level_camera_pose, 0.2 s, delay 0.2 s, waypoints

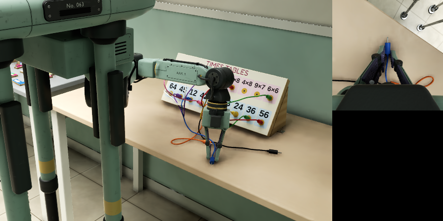R 169 614 1060, -3 98 -19, -99 0 16, 13. Base. Camera 636, 1 40 92, 100 -3 0
R542653515497598481401500516013 B500500500

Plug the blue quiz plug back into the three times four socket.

R538637517500599484400500501000
